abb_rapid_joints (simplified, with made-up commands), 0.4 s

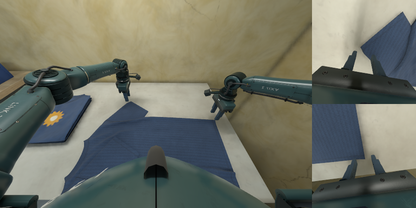R joints 94 57 -111 93 -87 74 -55, 468 -324 860, -5 1 -100, 100 0 -5, 43. L joints 86 16 -104 43 -81 79 -63, 615 185 856, -4 0 -100, -100 -1 4, 43. Torso joints 380. Base. Head 0 46. Camera 110 0 1309, 70 0 -72, 0 -100 0
T_ROB_R: MoveAbsJ [94.0,56.7,-111.3,93.4,-86.6,74.0,-54.8], v10, fine, tool0;
T_ROB_R: g_MoveTo 42.8;
T_ROB_L: MoveAbsJ [86.1,16.4,-103.9,43.4,-80.7,78.9,-63.0], v10, fine, tool0;
T_ROB_L: g_MoveTo 42.7;
Set_torso [379.6];
Set_base [0.0,0.0,0.0];
Set_head [0.0,45.7];

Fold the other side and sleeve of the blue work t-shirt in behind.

T_ROB_R: MoveAbsJ [92.9,56.9,-111.6,93.6,-87.4,72.8,-54.6], v20, fine, tool0;
T_ROB_L: MoveAbsJ [85.0,15.8,-104.0,42.4,-80.9,78.1,-63.4], v20, fine, tool0;
Set_base [-0.1,0.0,0.0];
